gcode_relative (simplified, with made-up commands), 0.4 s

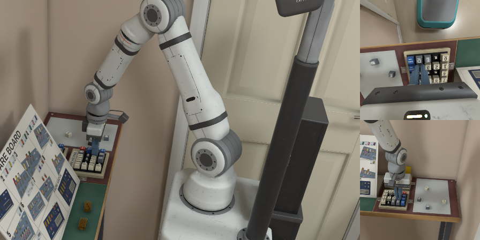R 444 -184 45, 1 0 -100, -11 99 0, 4. Base. Camera 120 1109 977, 4 -86 -51, -98 -12 13

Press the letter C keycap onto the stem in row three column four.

G91 G1 X3.5 Y-13.5 Z24.8 A0.0 B0.0 C0.1 S23.2
